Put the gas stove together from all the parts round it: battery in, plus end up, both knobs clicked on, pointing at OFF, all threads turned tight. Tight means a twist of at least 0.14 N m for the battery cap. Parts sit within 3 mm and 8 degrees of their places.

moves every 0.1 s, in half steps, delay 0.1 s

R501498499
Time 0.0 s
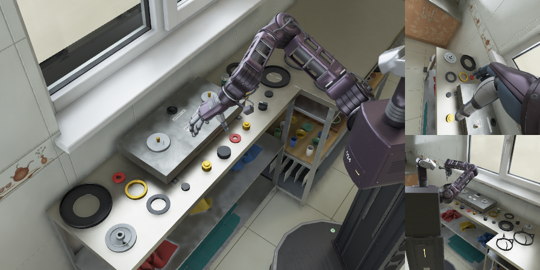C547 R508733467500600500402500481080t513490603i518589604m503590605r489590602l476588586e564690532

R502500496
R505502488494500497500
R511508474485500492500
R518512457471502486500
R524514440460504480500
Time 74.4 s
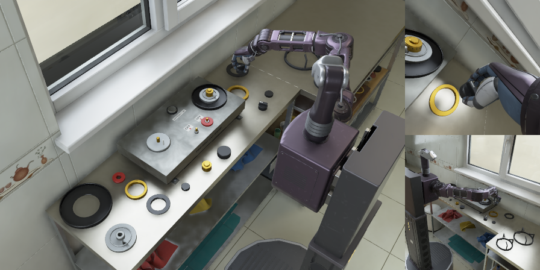C547 R537775585500600500426500567029t511518604i520559605m505559605r491536547l482535543e613717540

B489574500
B490571500
B490569500
B491566500
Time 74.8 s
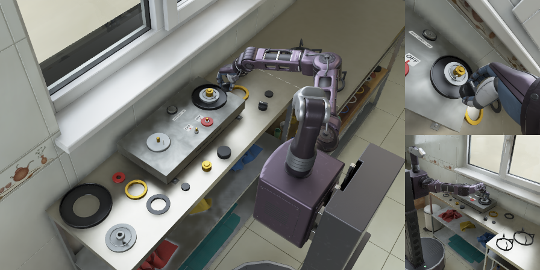C547 R524775562500600500426500567029t511518604i520559605m505559605r491536547l482535543e602717520

B491561500
B492557500
B493552501
Rt504528491 B494545500
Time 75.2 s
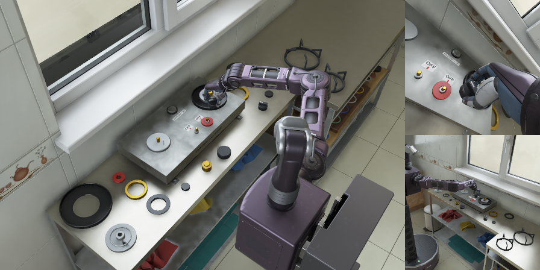C547 R509774538500600501426500567029t511518604i520559605m505559605r491536547l482535543e586718493

B494539500
B495532500
B496525501
B498518500
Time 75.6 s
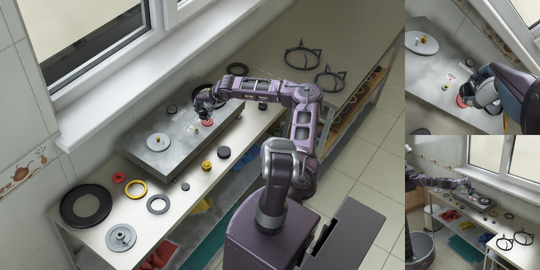C547 R502774525500600500426500567029t513517604i520559605m505559605r491536547l482535543e579718480

B499510500
hold
hold
hold
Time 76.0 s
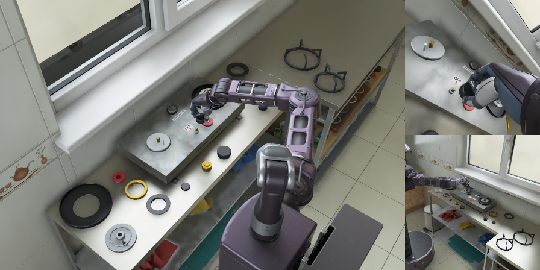C547 R501775523500600500426500567029t513517604i520559605m505559605r491536547l482535543e577718478

hold
hold
R504498507500518500500
R510500518500538500500
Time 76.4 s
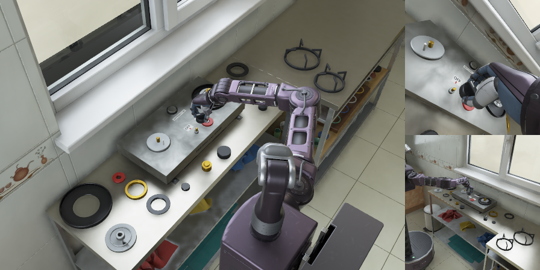C547 R501775524500600500428500570029t513517604i520559605m505559605r491536547l482535543e577717478

R514502525500558500500
R516502526500568500500
R516500526500574500500
R514502525501574499500
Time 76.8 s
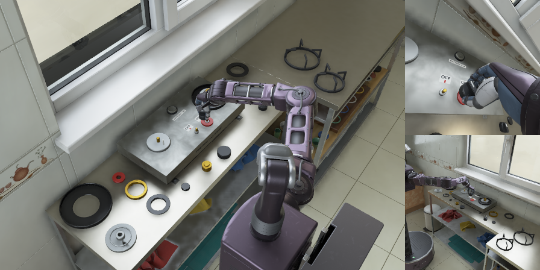C547 R504775529500600499465501594029t513517604i520559605m505559605r491536547l482535543e573717479

R513508520503570500500e456494508
R508516515503562500500e454496506
R504524507501548501500e457502506
R501530501500530500500
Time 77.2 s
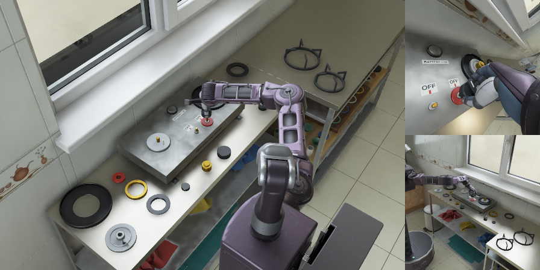C547 R506778533500600500507500600029t513517604i520559605m505559605r491536547l482535543e565717481

R501520499500516500500
hold
hold
hold
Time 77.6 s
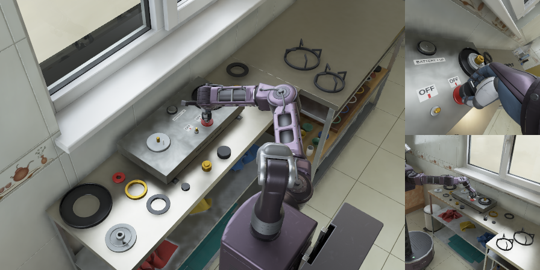C547 R506781533500600500514500599029t513517604i520559605m505559605r491536547l482535543e563718481

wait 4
R501498499500496500500t502533488i497482495m500484494
R501500499500492500500t503534487i497482494m500484493
R501502499500492500500
R501504499
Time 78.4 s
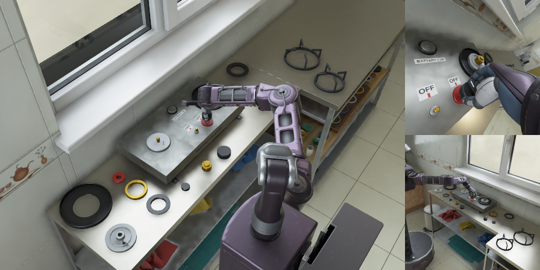C547 R507781533500600500511500599029t512518604i520559605m505559605r491536547l482535543e564718481

R500504497500498500500
R500506497
R500508497
R499510499
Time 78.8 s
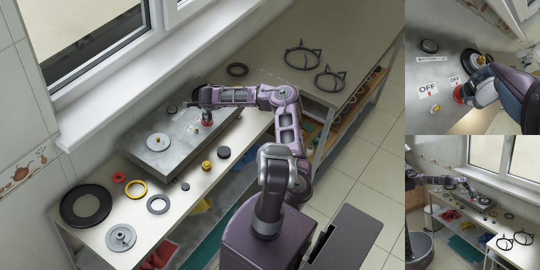C547 R507783533500600500509500600029t512518604i519559605m505559605r491536547l482535543e564718481

R499508499
R499508499
R500508497
R500508497
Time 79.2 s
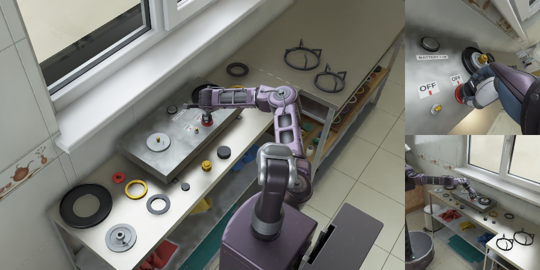C547 R507784533500600500509500600029t512518604i519559605m505559605r491536547l482535543e563719481

R500510497
R500510497
R500512497
R500516497
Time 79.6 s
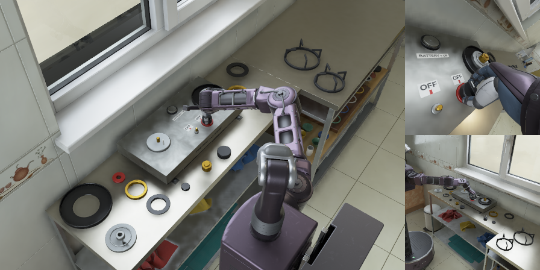C547 R507786533500600500509500600028t512518604i519559605m505558604r491536547l482535543e563720481

R500522497
R500526497
R501530499
R500534500
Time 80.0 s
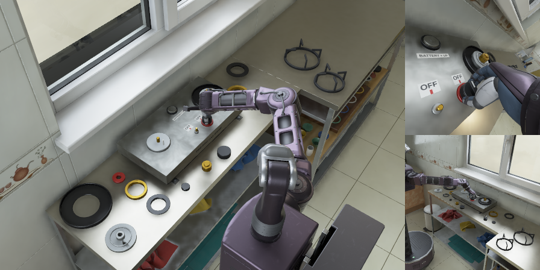C547 R507786533499600501509499600028t512518604i519559605m505559604r491536547l482535543e563720481

R500538500
R500542497
R496504504500500500500
hold
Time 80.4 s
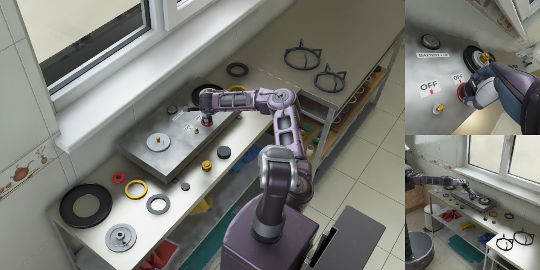C547 R507787533499600501509499600028t512518604i519558605m505558603r491536547l482535543e562721481

hold
Ri499486496m500487496
hold
hold
R497500500
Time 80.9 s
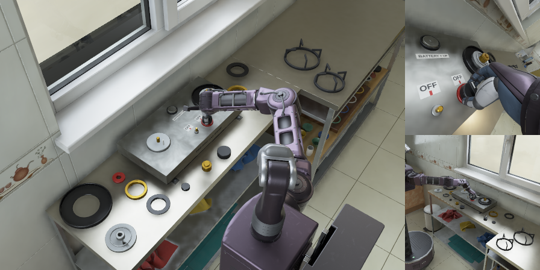C547 R507787534499600501510499600028t511516604i520557605m505557604r491536547l482535543e563721481

hold
Rt505536486
hold
R499500499500500500500
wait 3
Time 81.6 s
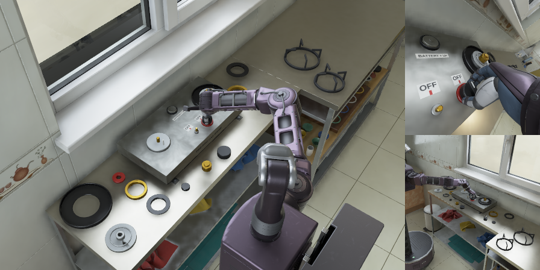C547 R507786534499600501510499600028t512516604i520557605m505558604r491536547l482535543e563721481

R499500499
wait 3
R497502500t504532489i498486496
R496506501t502515497i499494498m500494498
Rt500499500i500501500m500501500
R496502501t500498500i500503500m500503500
R497484500t500496499i500505500m500505500
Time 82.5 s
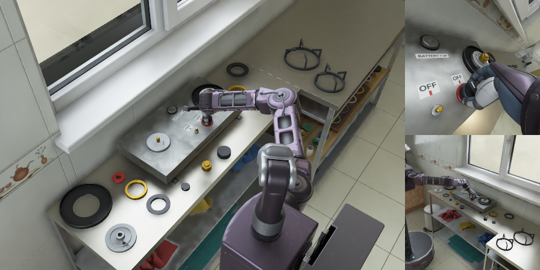C547 R507787534499600501510499600031t512514604i520558605m505558604r491536547l482535543e563721481

R497462500t501490499i500513500m500513501r500500501l500499502
R496442493501496499500i500511500m500510501r500498505l500499503
R489440485503492500500t501495500r500499504
R477458469504488499500t501501500r500499506l501498503
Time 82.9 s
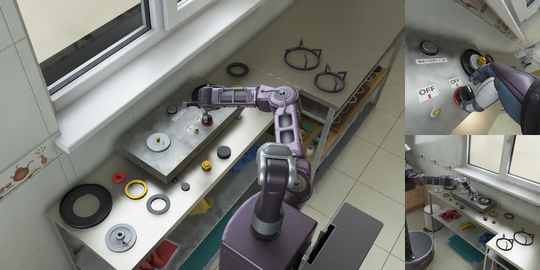C547 R506779533499600501508499600051t512505604i520569605m505569605r492535549l482534545e565718481

R464478457506486500500t500503501m500501500l501498503
R463492456504486499500r500499504
R469496463503490500500r500500502e487492501
R483500478t500501500l500500501
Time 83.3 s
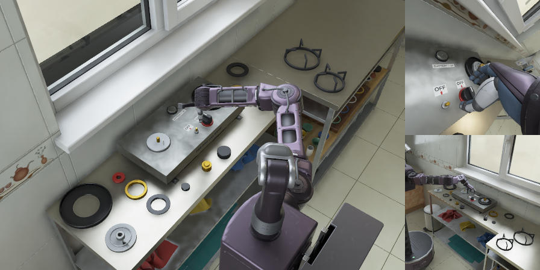C547 R499775526499600505499495600050t512507604i520570605m505570605r492534554l482532549e564716481

Rr500500501
Rl500501501
hold
hold
R481498476503494500500t500512500i500487500m500488500
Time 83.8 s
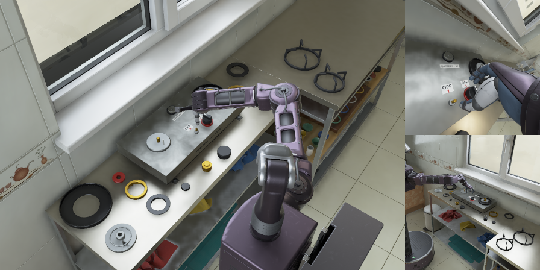C547 R498775525499600505498495600050t513508604i520571605m505571605r492534556l482533550e563716481

R460500453506488500500
R434498424508480500500t500512500i500488500m500488500
R420498405510474499500t500509500m500495500e452494500
R410498395511468501500t500503500i500496500m500495500e439488498
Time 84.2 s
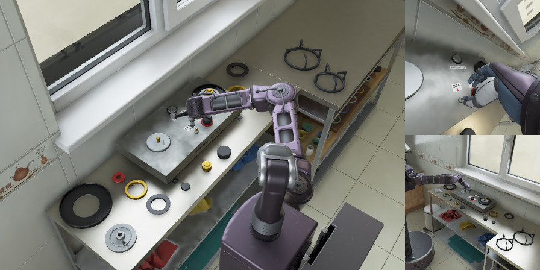C547 R489775515498600509488491599025t513520605i520558605m505558605r492534556l482533550e557716481

R409500393513466502500t500503500e430478494
R409504393512464505500t501508498i499495499m500495499r500500499e430482491
R413508395514460506500t500502500i500499500m500499500r500500499e430494488
R413512395514458506500t501509498i499496499m500496499l500500499e427506485
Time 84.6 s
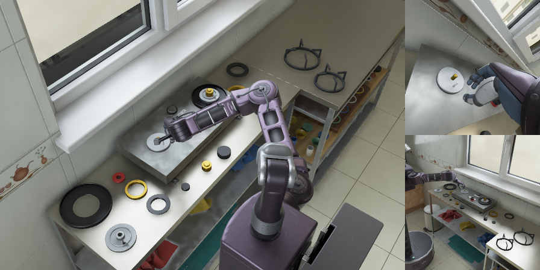C547 R473775497495599516468483593017t513524604i520554605m505554605r492534556l482533550e546713480

R412514394515458508500t499497501i500501501m500501501r500500501l501500500e424514482
R410518395514458509500r500500501e423520478
R412520396512458511500l500500501e425522474
R413524398511460509500t500498500m500501500e426524469
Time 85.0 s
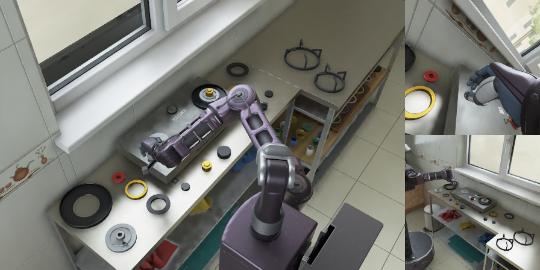C547 R452779474483596523442471576015t513526604i520554606m505554605r492534556l483533550e526716475

R415528397509460510500e423532462
R416532398509462510500e431544463
R417538400508464512500
R425552411507470510500
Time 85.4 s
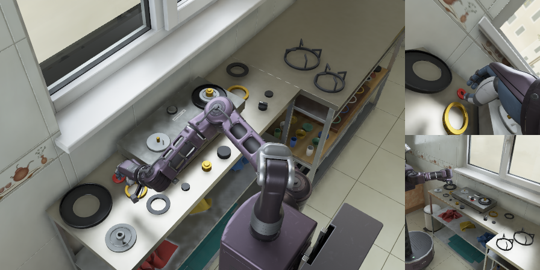C547 R434785454470593523426462556017t513525604i520554606m505554605r492534556l482533550e512724467

R436558426507476510500e451560455
R459560451504482507500e469550466
R481552476501490504500e483538478
R497532494501496501500
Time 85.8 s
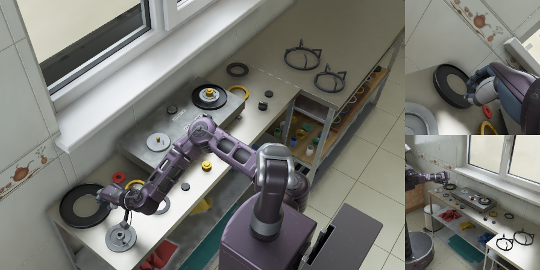C547 R423794441462590521421457543017t513525604i520554606m505554605r492534556l482533550e505732460

hold
hold
hold
hold
R501508499499500501500
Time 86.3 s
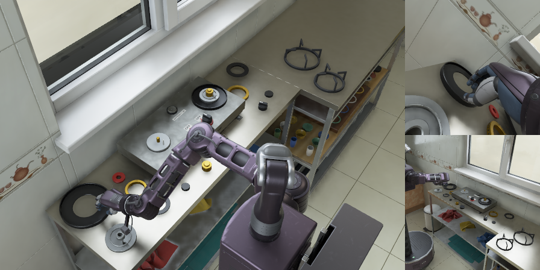C547 R423799441461590521420456542017t513525604i520554606m505554605r492534556l482533550e504735459

R503518500
R503526500
R501526499
R500522497
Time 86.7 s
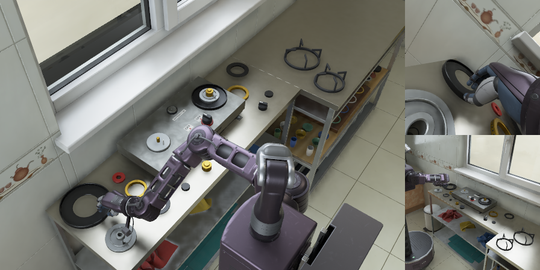C547 R423803441461590520421456542017t513525604i520554606m505554605r492534556l482533550e504739459

R500516497
R500508497
Re501510499
hold
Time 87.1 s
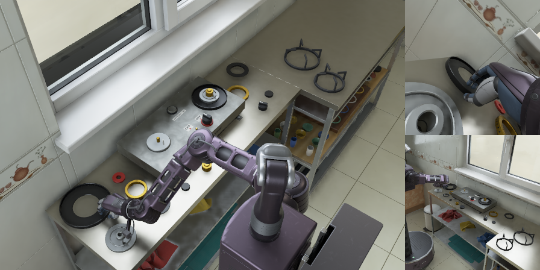C547 R423805441461590520421456542017t513525604i520554606m505554605r492534556l482533550e505741458

hold
hold
R500500497499502499500t500504501i500494500m500495500
R499502499
R499504499t500504500i500493499m500495500
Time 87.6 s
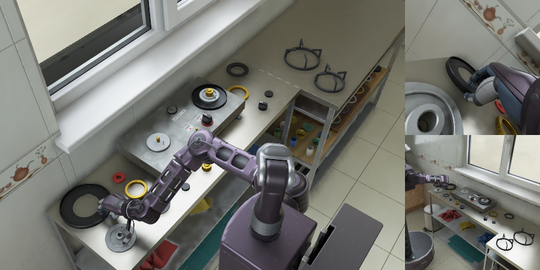C547 R423805441462590520421457543013t513527605i520552606m505552605r492534556l482533550e505741458

Rt500506500i500493500m500495500
R500504497t500505500i500494500m500495500
R500504497t500501500i500495500m500495500
Rt500501500m500498500
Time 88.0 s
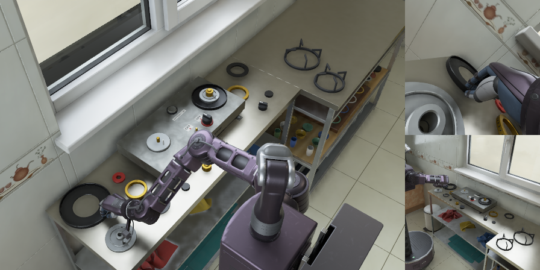C547 R423806441462590520421457543002t513532605i520546607m505547606r492534556l482533550e505742458

Rt502518492i497487495m499492495r500500498l500500499
Rt505534480i494480490m498485490l501500498
Rt508543467i492475485m498480485r500500497
Rt508542468m498481486l501500498
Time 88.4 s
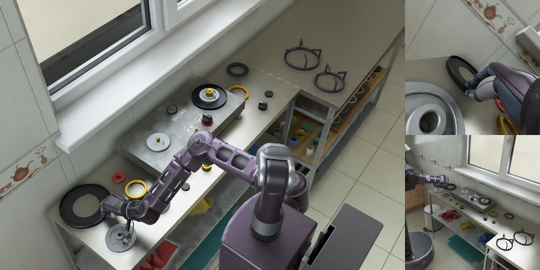C547 R423806441461590520421456543000t513533604i521544606m505544605r492534555l482533549e505742458

Rt507541470i491474485m497480486r500500498l501500498
Ri491473484m498479485r500500498
Rt508539471r500500498l500500498
hold
R499488499501500501500r500500498l500500498
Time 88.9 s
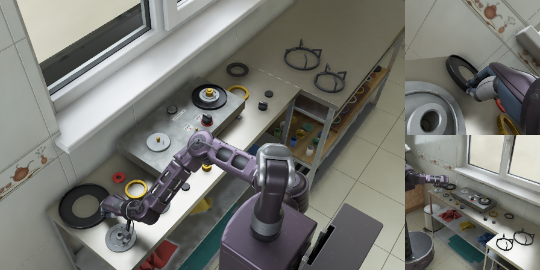C547 R423806441462590520421457543000t512536603i521544606m505545605r492534551l482533546e505742458

R500468497504498504500
R500442497505498506500
R501424499r500501498l500501499e505454517
R501424499503500503500e502448514
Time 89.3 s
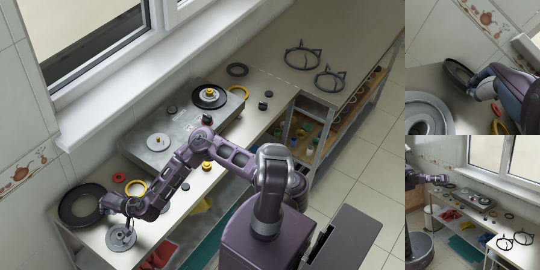C547 R423799441460589521421454542000t512536603i521544606m505545605r492533550l482533545e505739460

R500436497m498477483l500501499
R500458497
R500478497501500501500m498475482r499501499l500501499
hold
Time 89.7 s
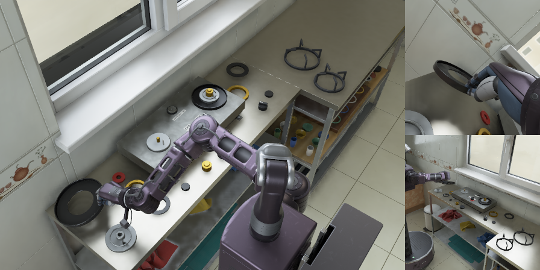C547 R423788441459589522422454541000t510536603i521543606m505547606r492535548l482534544e506730462

hold
hold
R515494511500502503500t512538472m498474481r500501499
R531486528
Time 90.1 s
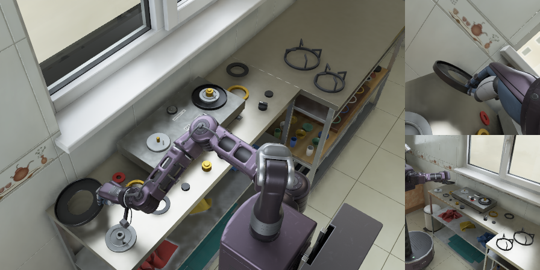C547 R423788441459588522422453541000t510536603i521543606m505547606r491535547l482535543e506730462

R549480548500504503500e550482541
R561476558501504501500e559470544
R570472566501506501500
R574470570500506500500
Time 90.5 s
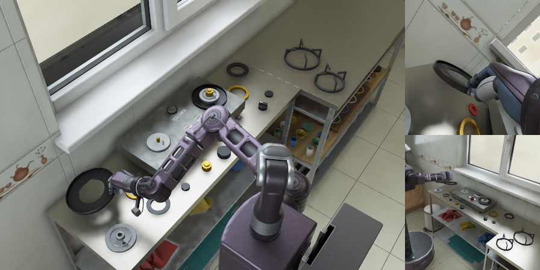C547 R435784453459588524424452544000t510536603i521542606m505547606r491536547l482535543e519726471

R574470573500508500500t513539471m498474479e590478543
R574470573500508500500
R577470573501508501500e598474530
R577470573501508501500e601474525
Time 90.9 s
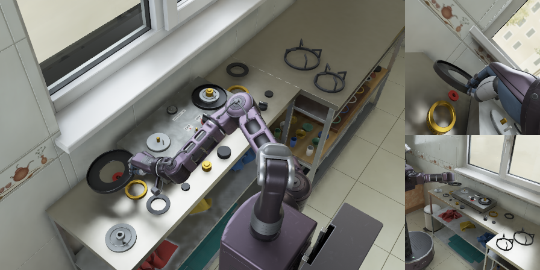C547 R448779466460588525425453547000t510536603i521543606m505547606r491536547l482535543e532722477

R576470575501508501500e602476518
R574470573500508500500
R576472572500508500500
R576472572501508501500t514538471i491474484m498473479e608508497
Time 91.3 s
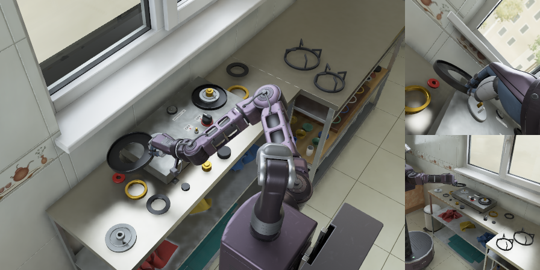C547 R465773483462588527428453552000t510536603i521543606m505547606r491536547l482535543e558718481

R572486570501506501500
R565504563501506501500
R543524542
R520538519
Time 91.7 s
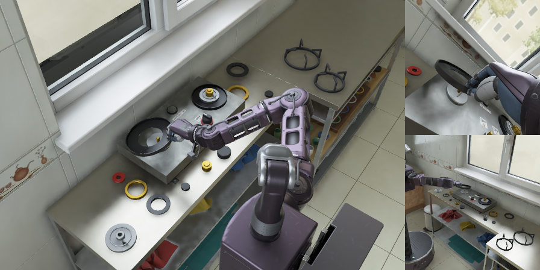C547 R478773496462588529431452554000t511536603i521543606m505547606r491536547l482535543e573721480

R504530502
R500512497
hold
Rt514538472i491473483m498473478
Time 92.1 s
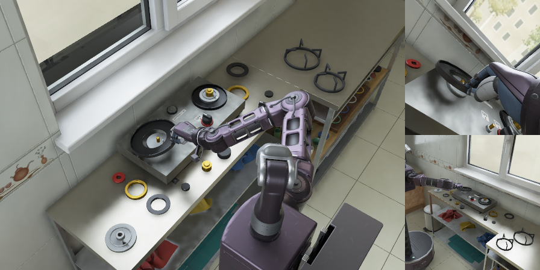C547 R479777496462588529431452554000t511536603i521543606m505546606r491536547l482535543e573723480

hold
R499500499497500497500
R496506498493500493500
R494512497492500488500
